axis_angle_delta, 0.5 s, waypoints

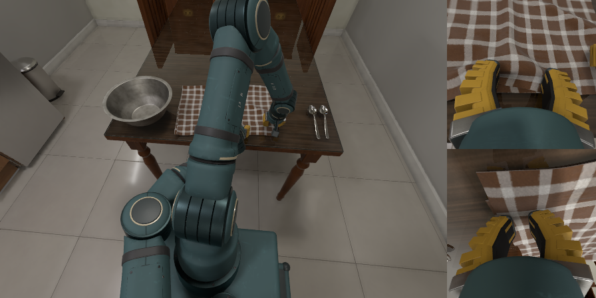R -144 -647 777, 2 -35 -94, 100 6 0, 20. L 2 -602 780, -7 -82 -56, -100 8 0, 53. Head -85 56. Camera 16 -70 1404, 5 -56 -83, -100 -9 0

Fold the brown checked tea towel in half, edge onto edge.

right position: -0.1 0.0 -0.1; rotation: 0.87 0.39 -0.29 0.3; gripper: 1.9
left position: 2.6 0.9 3.4; rotation: 0.10 -0.08 0.99 5.4; gripper: 6.6
head: 0.2 -0.1
